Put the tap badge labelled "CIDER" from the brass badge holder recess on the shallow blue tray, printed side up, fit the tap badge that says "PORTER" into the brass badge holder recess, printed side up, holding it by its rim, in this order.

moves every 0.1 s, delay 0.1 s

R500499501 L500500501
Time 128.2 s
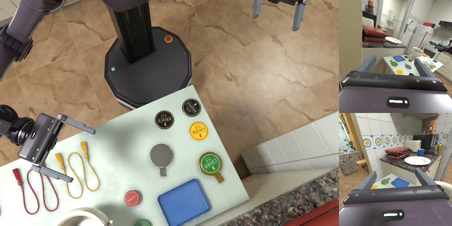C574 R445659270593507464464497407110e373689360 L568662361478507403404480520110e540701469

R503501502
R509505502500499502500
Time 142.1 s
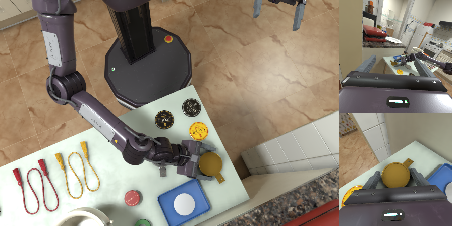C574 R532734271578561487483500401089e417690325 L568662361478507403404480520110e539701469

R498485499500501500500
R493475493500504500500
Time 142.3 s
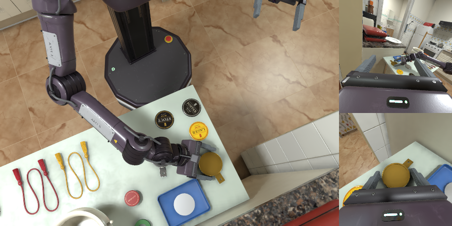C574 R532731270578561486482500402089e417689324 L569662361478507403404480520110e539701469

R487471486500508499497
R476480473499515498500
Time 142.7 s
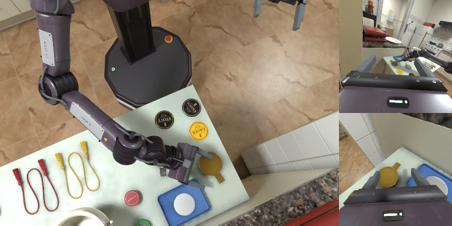C574 R523723259575559469462500408089e410689325 L568662361478507403404480520110e539701469

R464500460499523498500e488504509 L499499500
R469500465499520498500e491503506
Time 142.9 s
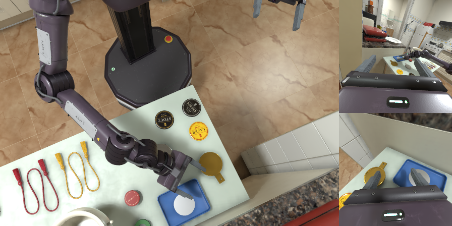C574 R515723250569558457447500416086e407690327 L568662361478507403404480520110e539701469

R476500473499515499500e495503504
R483499482499511499500
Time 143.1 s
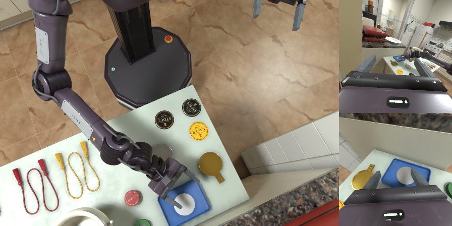C574 R509724243564557448437501422086e406691328 L568662361478507403404480520110e540701469

R488500489499507499497
R493499494499504500500
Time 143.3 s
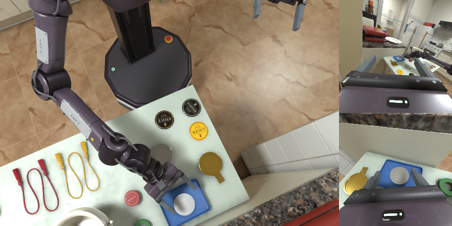C574 R507724241562556445433501426083e405691329 L568662361478507403404480520110e540701469

R496499496500503500500
R498499499500501500500
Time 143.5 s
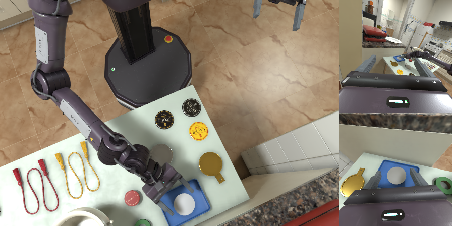C574 R506724240560556443431501428083e405691329 L568662361478507403404480520110e540701469

hold
hold
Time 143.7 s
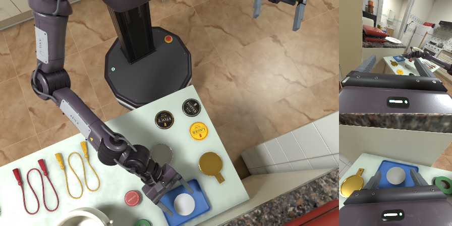C574 R506724239560556443431500428083e405691328 L568662361478507403404480520110e540701469

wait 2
R503503498
R505508496
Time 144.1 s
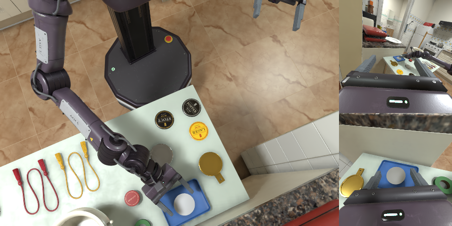C574 R506724239560556443431500428083e406691328 L568662361478507403404480520110e540701469

R508513494
R508516494499501500500
